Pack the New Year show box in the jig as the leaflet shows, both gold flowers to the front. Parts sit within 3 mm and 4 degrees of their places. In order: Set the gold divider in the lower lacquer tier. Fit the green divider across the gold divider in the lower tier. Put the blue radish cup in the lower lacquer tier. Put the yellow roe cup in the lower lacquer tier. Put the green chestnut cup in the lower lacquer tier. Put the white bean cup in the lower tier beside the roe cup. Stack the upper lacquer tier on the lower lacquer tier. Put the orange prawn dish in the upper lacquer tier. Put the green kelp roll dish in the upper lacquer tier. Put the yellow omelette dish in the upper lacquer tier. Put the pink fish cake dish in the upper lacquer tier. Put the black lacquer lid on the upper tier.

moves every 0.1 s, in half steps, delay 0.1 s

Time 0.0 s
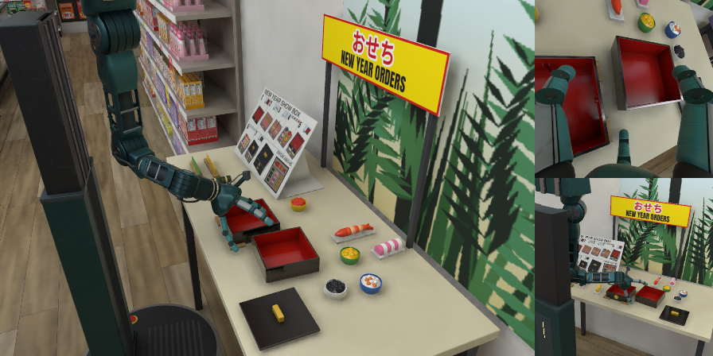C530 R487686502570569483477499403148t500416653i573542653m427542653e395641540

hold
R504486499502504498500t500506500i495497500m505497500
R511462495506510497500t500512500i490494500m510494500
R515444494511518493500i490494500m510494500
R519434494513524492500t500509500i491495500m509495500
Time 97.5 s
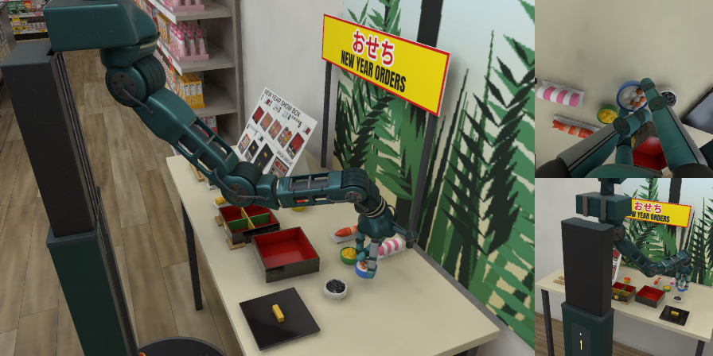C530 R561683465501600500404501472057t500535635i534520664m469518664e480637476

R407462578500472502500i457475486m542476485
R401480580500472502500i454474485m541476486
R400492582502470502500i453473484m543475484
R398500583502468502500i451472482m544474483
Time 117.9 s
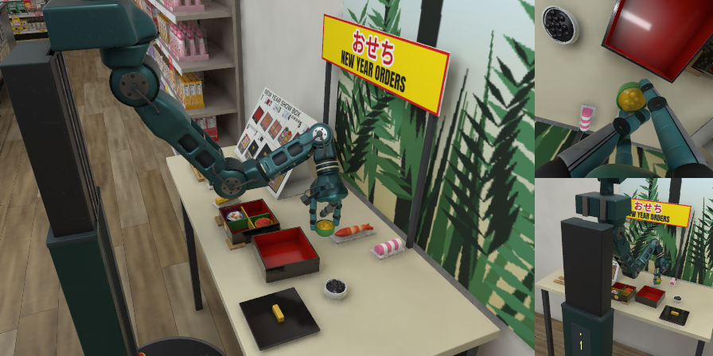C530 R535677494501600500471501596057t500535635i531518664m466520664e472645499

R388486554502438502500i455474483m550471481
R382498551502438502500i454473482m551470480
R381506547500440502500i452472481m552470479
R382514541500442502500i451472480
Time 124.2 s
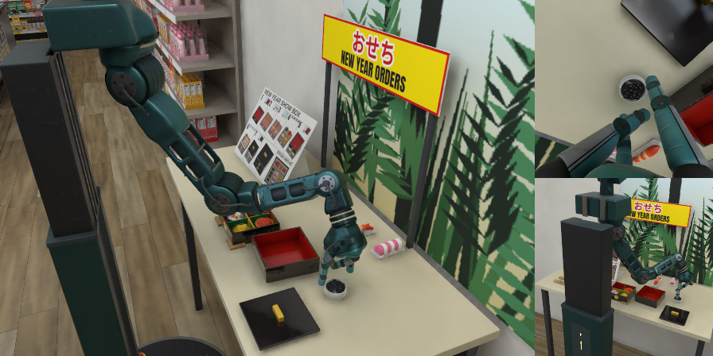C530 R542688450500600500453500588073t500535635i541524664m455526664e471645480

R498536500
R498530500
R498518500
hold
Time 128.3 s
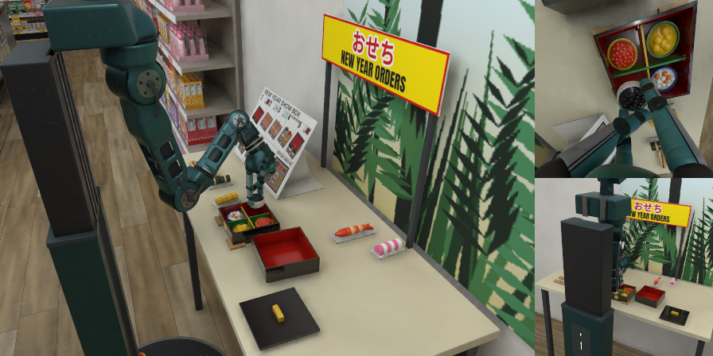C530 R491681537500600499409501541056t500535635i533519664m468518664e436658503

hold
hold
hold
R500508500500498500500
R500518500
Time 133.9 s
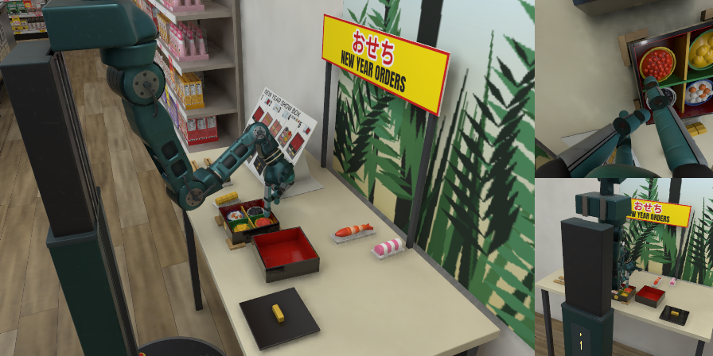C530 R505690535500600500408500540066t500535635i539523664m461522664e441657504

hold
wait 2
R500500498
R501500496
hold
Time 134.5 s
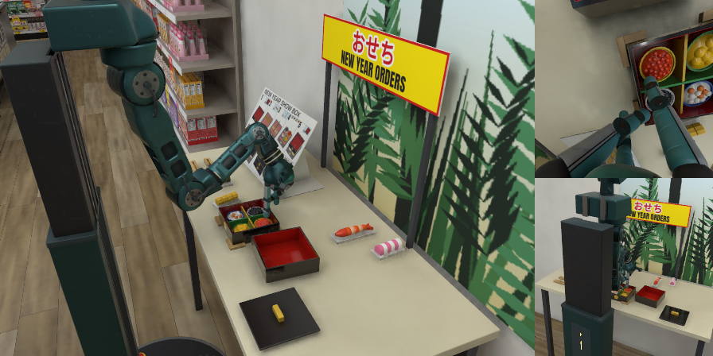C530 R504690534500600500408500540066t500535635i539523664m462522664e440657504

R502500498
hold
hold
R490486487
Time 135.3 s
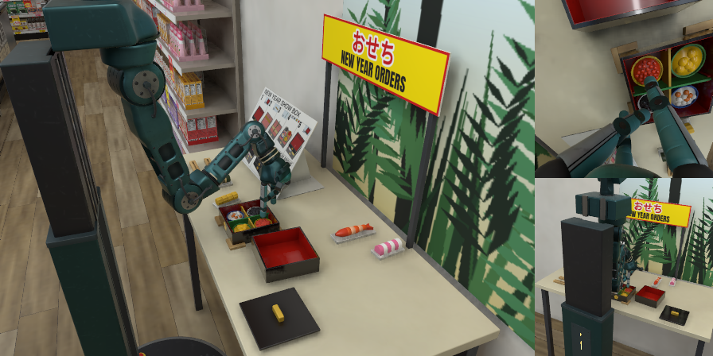C530 R501686529500600500408500540066t500535635i539523664m461522664e437658501

R460500440
R459500442
R459500442
R459500442
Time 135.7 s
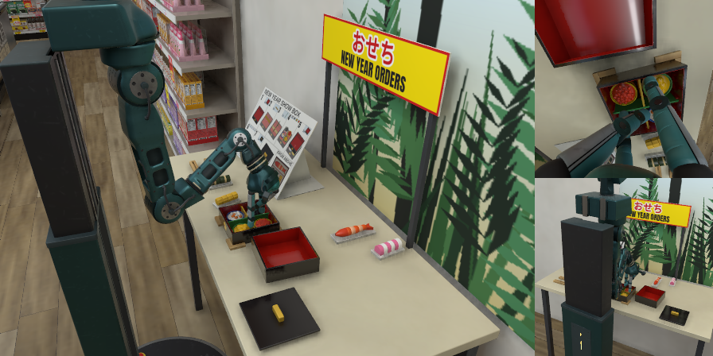C530 R492686516500600500408500540066t500535635i539523664m461522664e426660492

R463502447
R474510464
R488518482
R497518496
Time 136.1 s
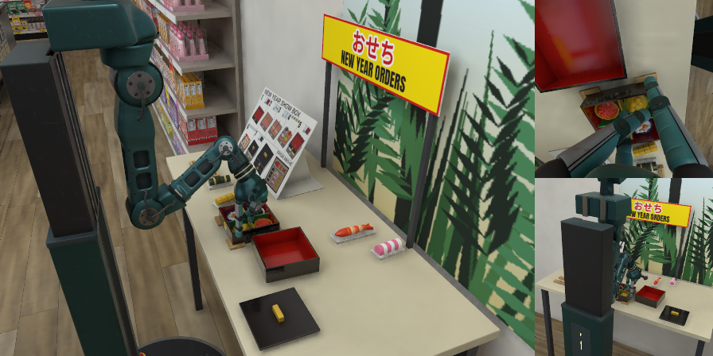C530 R484687505500600500408500540066t500535635i539523664m461522664e415660487

R500512500
R502506500
R500502500
R496500499
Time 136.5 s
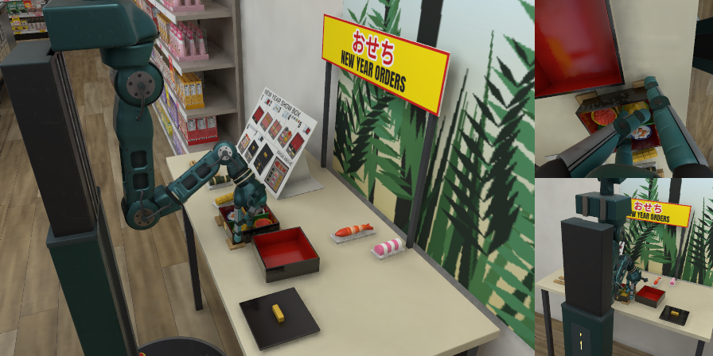C530 R484690504500600500408500540066t500535635i539523664m461522664e414660486

R492500499
hold
Rm499500500
hold
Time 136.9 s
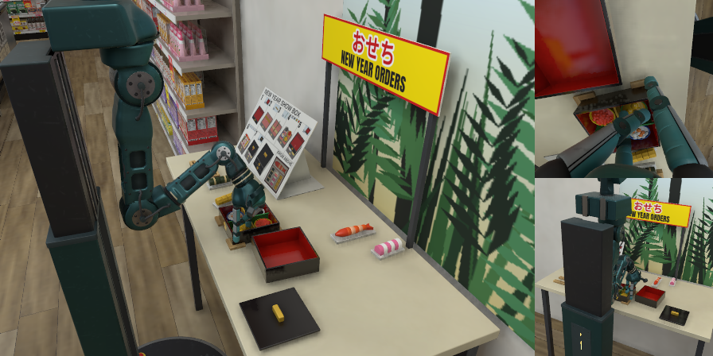C530 R483690504500600500408500540066t500535635i539523664m461522664e413659485

hold
R498500500
R496500499
hold
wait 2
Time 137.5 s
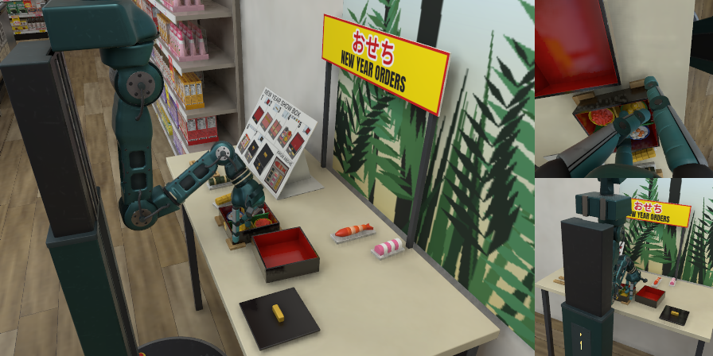C530 R483690504500600500408500540067t500535635i539523664m461522664e412659485

R500486516
R500474532
R503480551
R504494563
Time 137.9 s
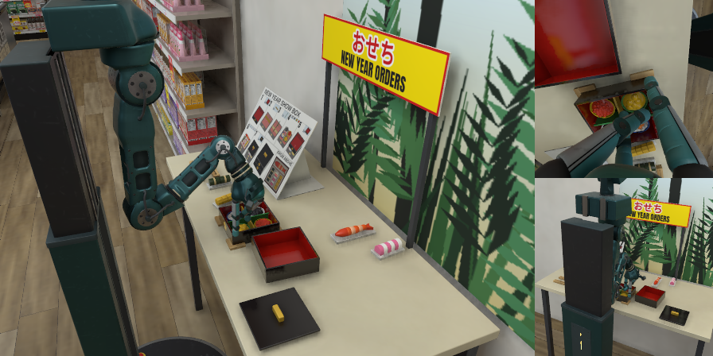C530 R483686510500600500408500540067t500535635i539523664m461522664e417660487

R503500569
R503500569
R503500569
R501500569
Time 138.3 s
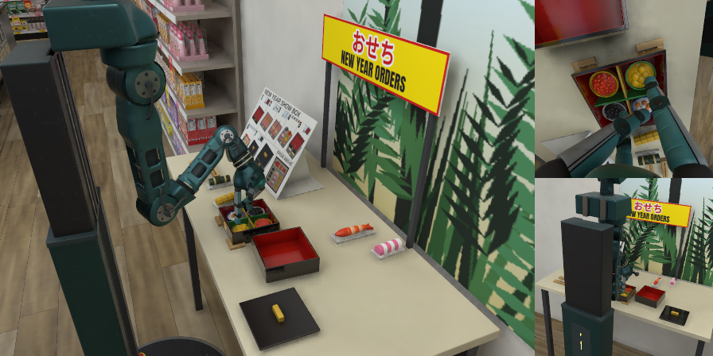C530 R483686525500600499408500540067t500535635i539523664m461522664e425660492

R501500569
R503500567
R503500565
R503502557
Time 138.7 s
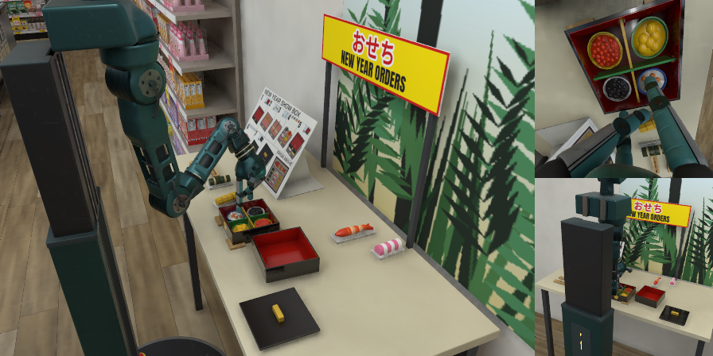C530 R483686540500600499408500540067t500535635i539523664m461522664e431659501

R501510538
R500518516
R499518504
R500512500
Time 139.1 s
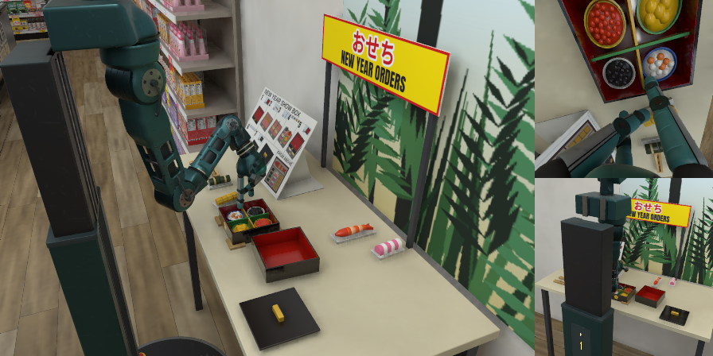C530 R483689545500600499408500540067t500535635i539523664m461522664e433659504

hold
R500502498
R498500498
R496500497
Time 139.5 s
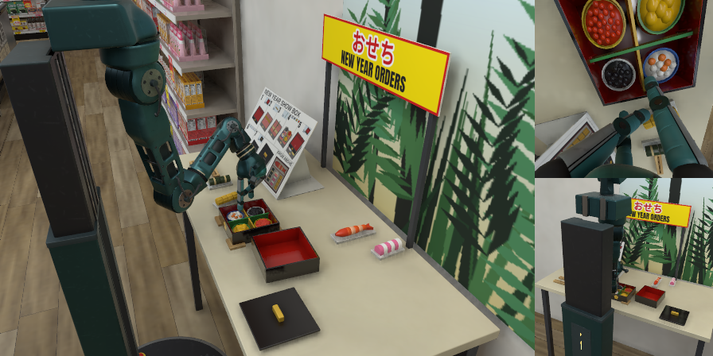C530 R483690545500600500408500540067t500535635i539523664m461522664e432659503

R494500497
R495500495
R496500497
hold
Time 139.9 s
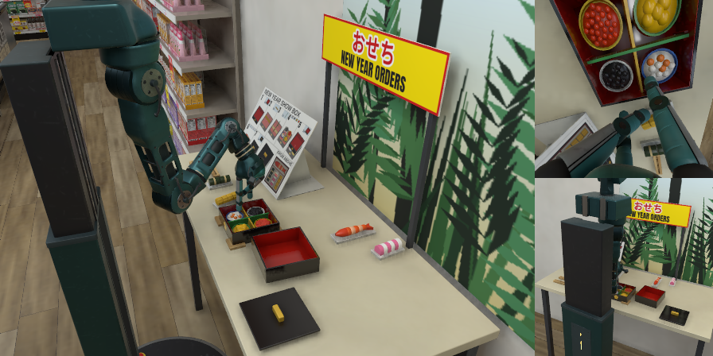C530 R482690544500600500408500540067t500535635i539523664m461522664e432659502

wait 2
R498500500
R496500499
R496500499
hold
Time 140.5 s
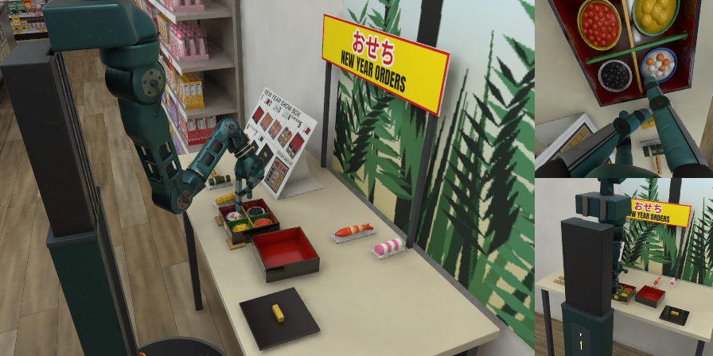C530 R482690544500600500408500540067t500535635i539523664m461522664e431659502

hold
R500474498
R498452502502500498500
R482454518513502494500
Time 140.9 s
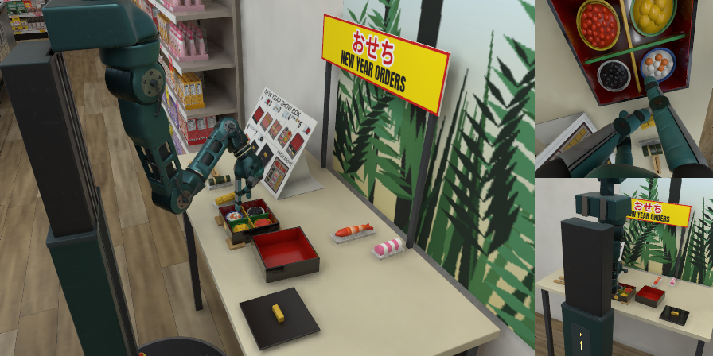C530 R482688544500600500408500540067t500535635i539523664m461522664e432659502

R465466534526504487500
R454472540539504483500
R452472540547506480500
R452472540553506481500
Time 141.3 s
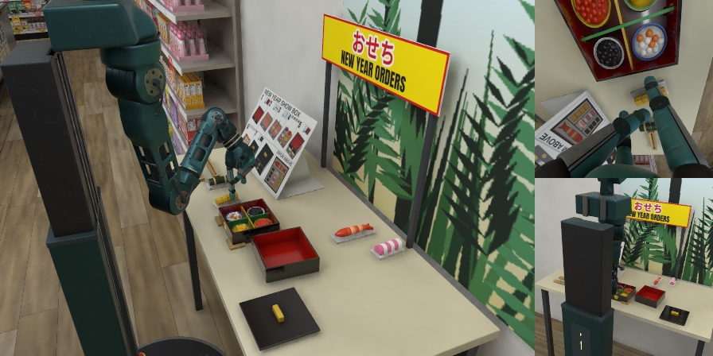C530 R476680551508598517409500542067t500535635i539523664m461522664e428660499

R454474540555506481500
R454476542553506481500
R456476543549506482500
R458476541542504485500
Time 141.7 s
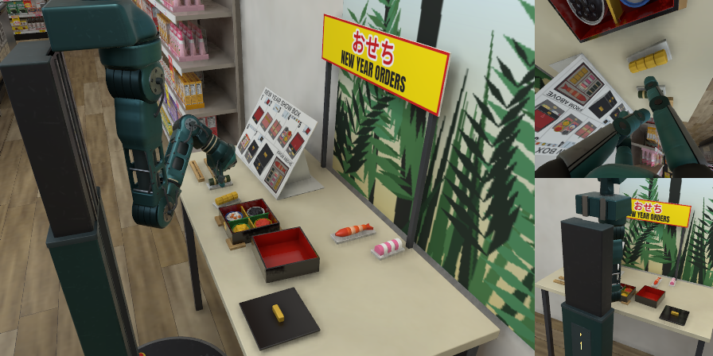C530 R466673561524582552411497545067t500535635i539523664m461523664e421660484

R463478535534502490500
R479486523519502494500
R493496509
hold
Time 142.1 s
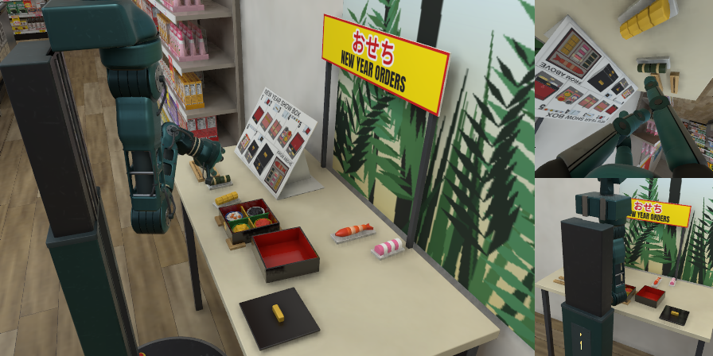C530 R458669568532565570412493546067t500535635i539523664m461523664e423659477

hold
R500500498
R500492498e498490498
R500476500e500476498
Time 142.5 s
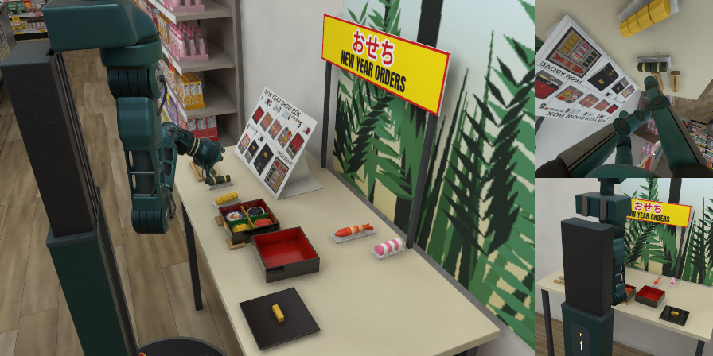C530 R458668568532564570412493547067t500535635i539523664m461523664e423659477

R500460500e500462500
R500450500e499458504
R500448500e499458504
R500454500e500458502
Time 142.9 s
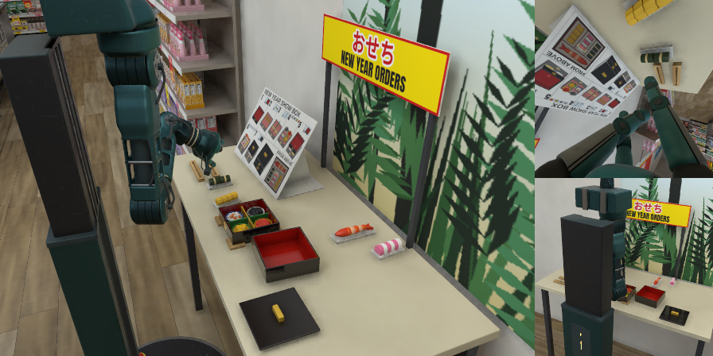C530 R458658568532564570412493547067t500535635i539523664m461523664e423650478

R500456500e500458500
R500458500e500458500
R500460500e500458498
R500468500e499458494
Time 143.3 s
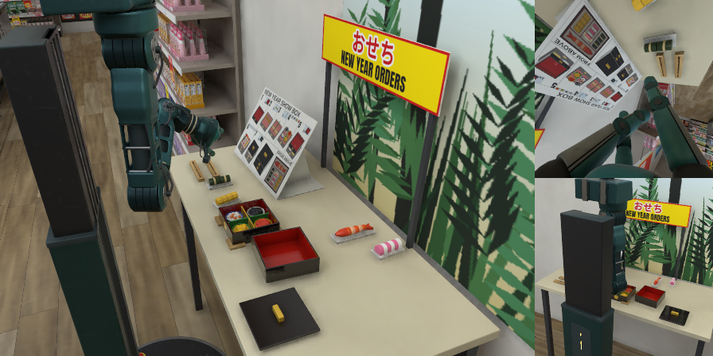C530 R458648568532564570412493547067t500535635i539523664m461523664e423641478

R500482500e499466492
hold
hold
hold
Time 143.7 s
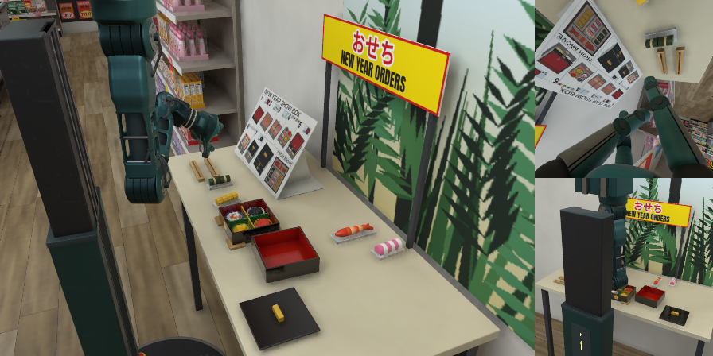C530 R458646568532565570412493547067t500535635i539523664m461523664e423636477

hold
hold
B500500498
B500500493
B500500485
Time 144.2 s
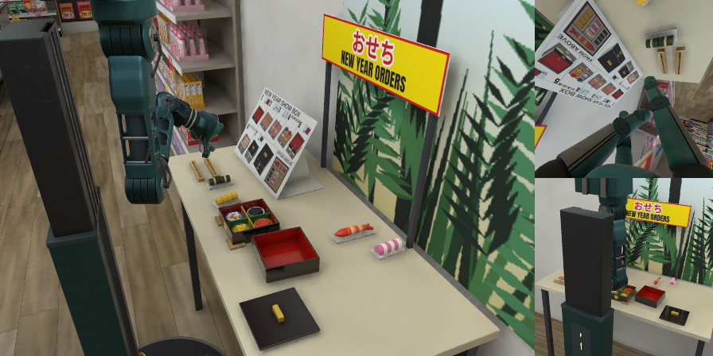C530 R458646568532564570412493547067t500535635i539523664m461523664e423637477

B500500478
B500500471
B500500464
B500500457
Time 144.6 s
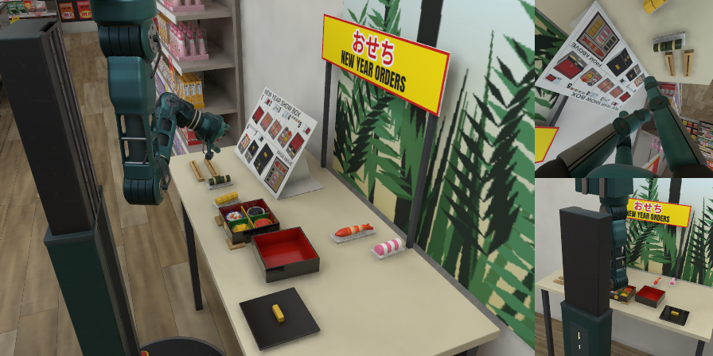C530 R464646564537564567416493553067t500535635i539523664m461523664e422637476

R502500498 B500500452
B500500446
B500500441
B500500436
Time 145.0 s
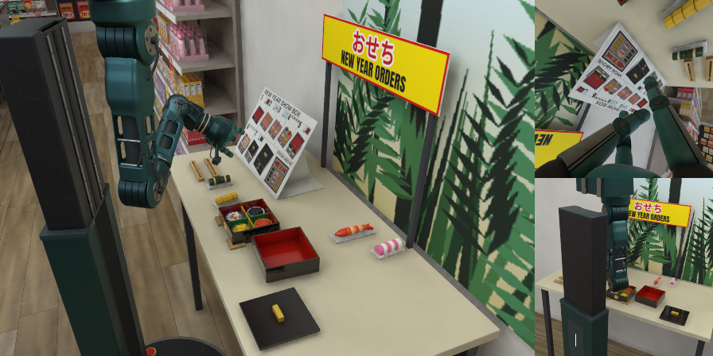C530 R478646552548565560426493567067t500535635i539523664m461523664e420636472

B500500432
B500500428
B500500424
B500500421
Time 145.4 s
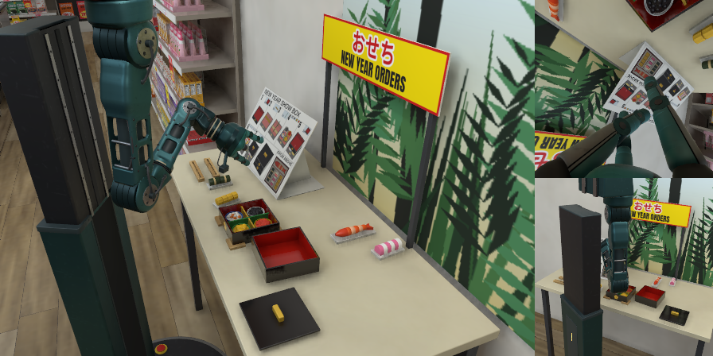C530 R490646535559565548442493581067t500535635i539523664m461523664e417636469

B500500419
B500500417
B500500415
B500500415
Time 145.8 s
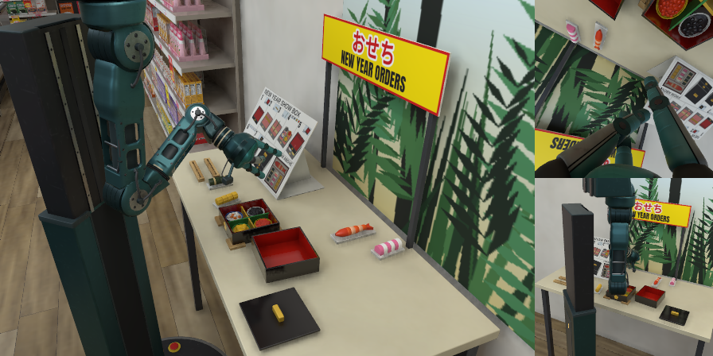C530 R499646515568565534461493592067t500535635i539523664m461523664e414636467

B500500415
B500500416
B500500417
B500500420
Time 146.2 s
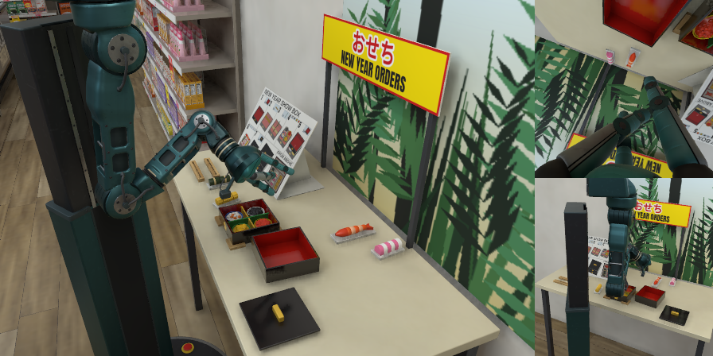C530 R504646490575565516486493599067t500535635i539523664m461523664e409636465

B500500422
B500500425
B500500429
B500500433
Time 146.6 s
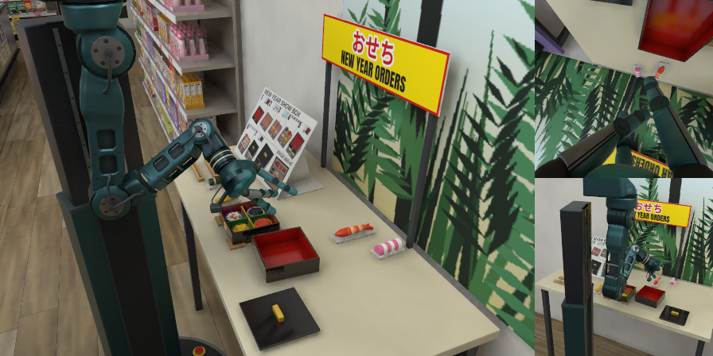C530 R502646464576564496511493599067t500535635i539523664m461523664e404636464

B500500438
B500500443
B500500449
B500500455
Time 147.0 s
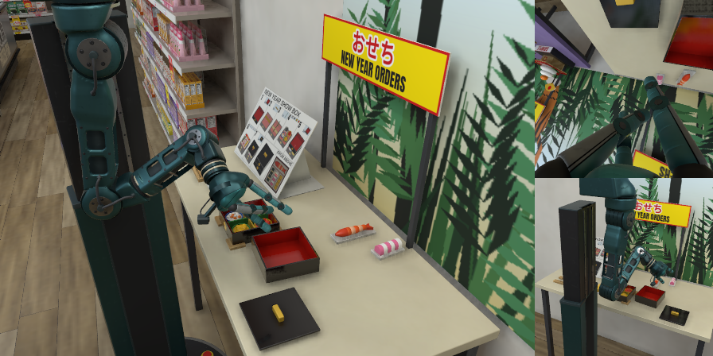C530 R497646449575564484527493596067t500535635i539523664m461523664e401636465

B500500461
B500500467
B500500474
R502500502 B500500482
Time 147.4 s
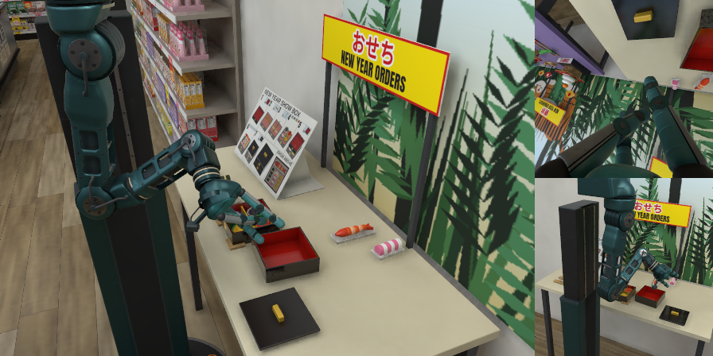C530 R493646439572564476537493592067t500535635i539523664m461523664e398636465

B500500489
B499500495
B491500499
B478500501
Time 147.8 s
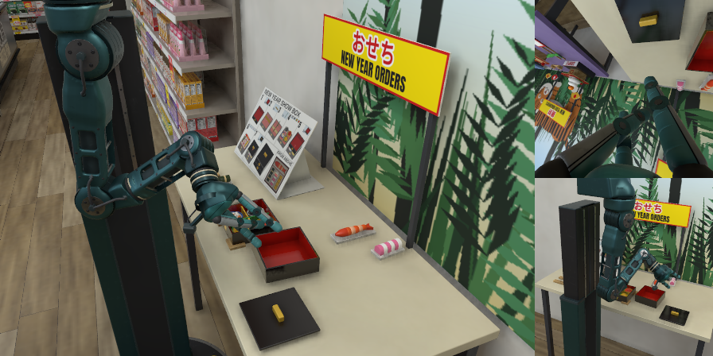C530 R491646437572565473540493591067t500535635i539523664m461523664e398637465

B463500501
B451500501
B445500500
B444500500
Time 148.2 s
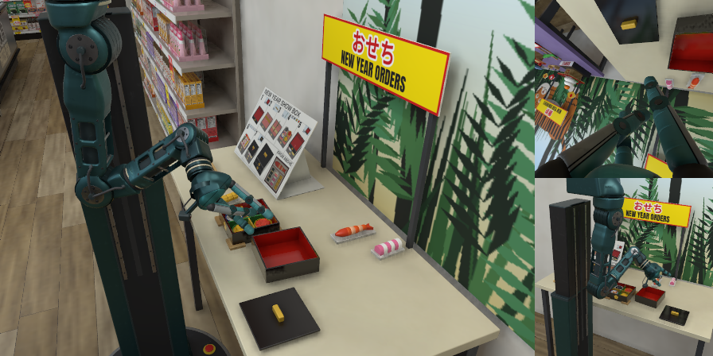C530 R486646452572565474540493591067t500535635i539523664m461523664e393637479

B450500500
B460500500
B475500500
hold
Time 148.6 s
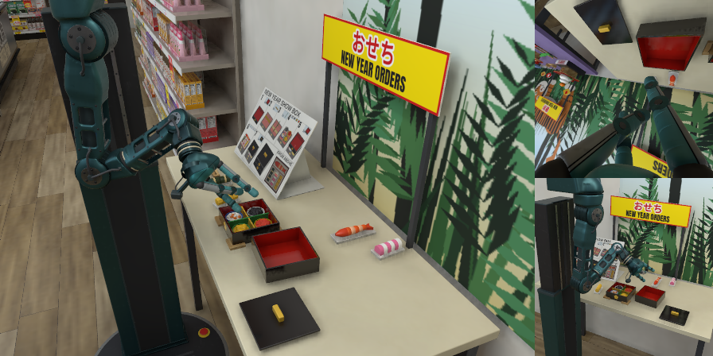C530 R478646472572564473540493591067t500535635i539523664m461523664e385637499

R503502492
hold
hold
hold
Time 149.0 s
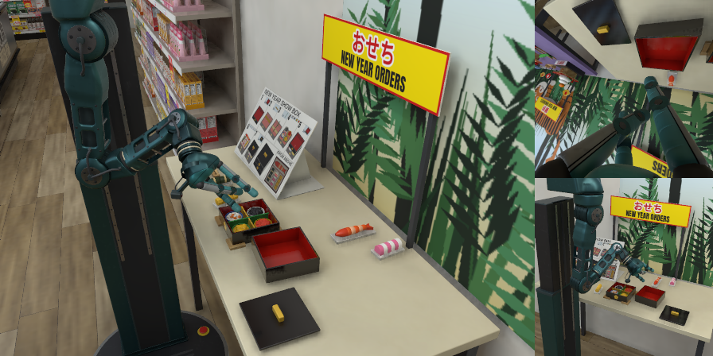C530 R478646472572565474540493591067t500535635i539523664m461523664e384637501

hold
hold
hold
hold
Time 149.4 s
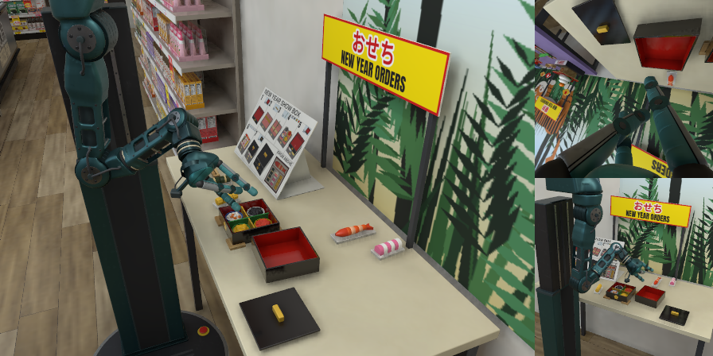C530 R478646473572564473540493591067t500535635i539523664m461523664e384637501

R516520502499500494500
R531540512497500490500
R544558520500500488500
R554570521503498490500
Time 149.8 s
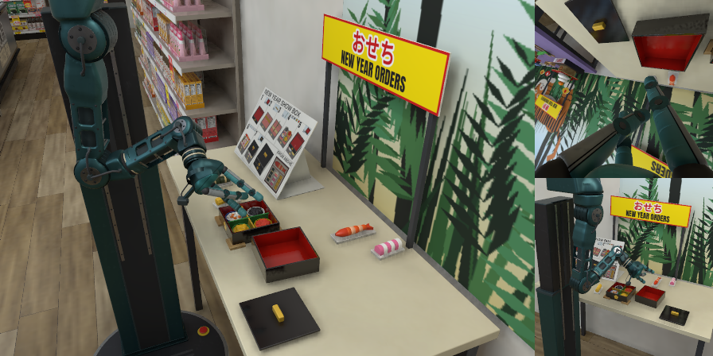C530 R482652474575561473540492591067t500535635i539523664m461523664e384636500

R558574520513498512500
R556568516522500535500
R551556513524500550500
R543544512521500555500
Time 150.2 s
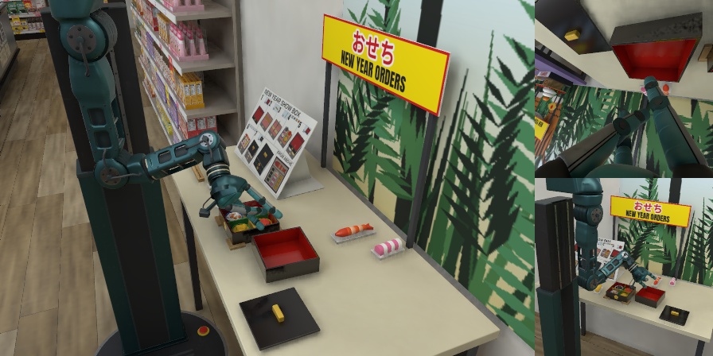C530 R494667478566573480541488590067t500535635i539523664m461523664e396638501

R537536511519500557500
R533532508519500557500
R531530508517502555500
R531530506516502550500
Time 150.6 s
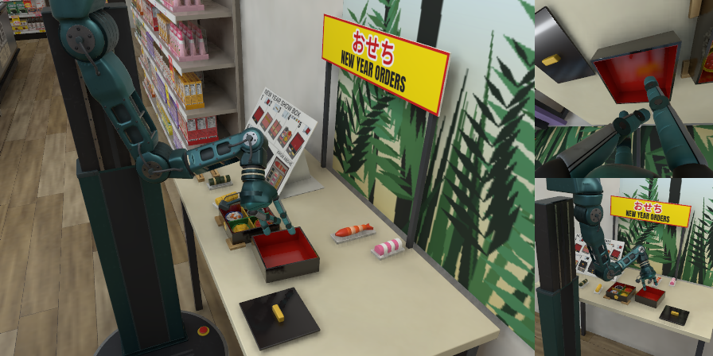C530 R501676481530595492545494589067t500535635i539523664m461523664e424634502

R527530508513500542500
R523528507510500534500
R512516504505500521500
R502504500
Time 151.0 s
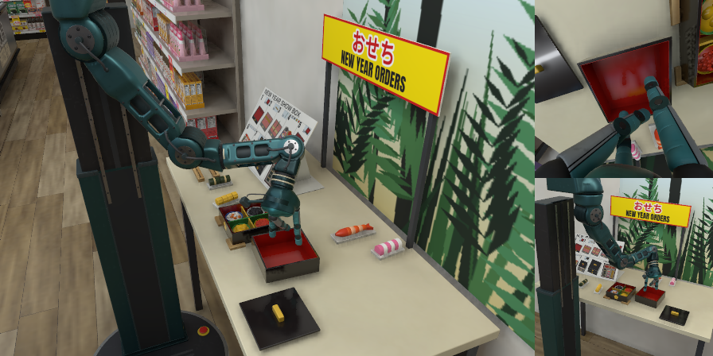C530 R506682483501600500547500588067t500535635i539523664m461523664e446622500

hold
hold
hold
hold
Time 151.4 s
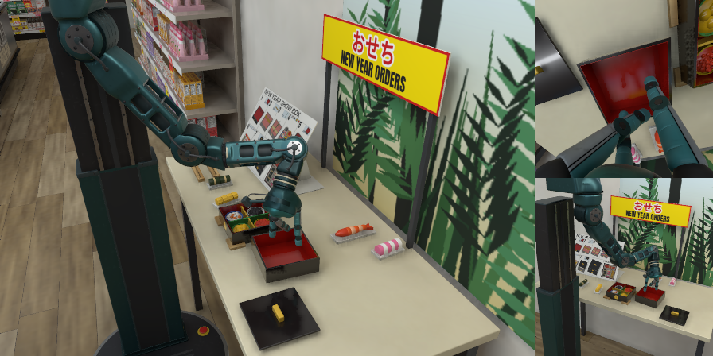C530 R506682483499600500547500588067t500535635i539523664m461523664e449621500

Rt500495505i503502500m497502500
Rt500469519i511506498m489506498
Rt500437527i523513495m480512496
Rt500409519i529517490m472516491
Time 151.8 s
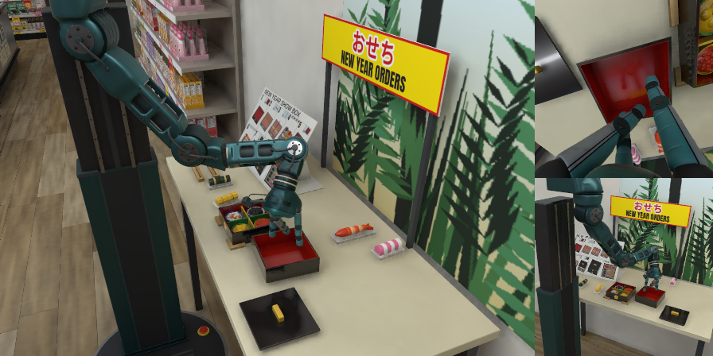C530 R506682483499600500547500588061t500513651i545526664m455526664e448621500

Rt500403502i530517489m473516490
Ri516509492
Rt500467490i509505494m489507493
Rt500488494
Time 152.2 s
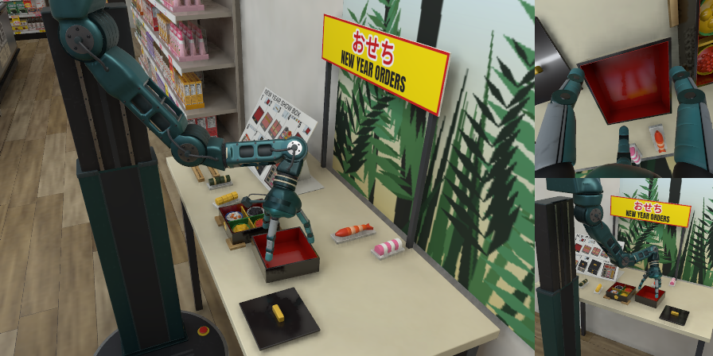C530 R506682482499600500547500588143t500421656i570541654m431540655e448621500

Rm497502498
Rt500509499i497498500m503498500
Rt500515500i491495500m509495500
Ri490494500m510494500
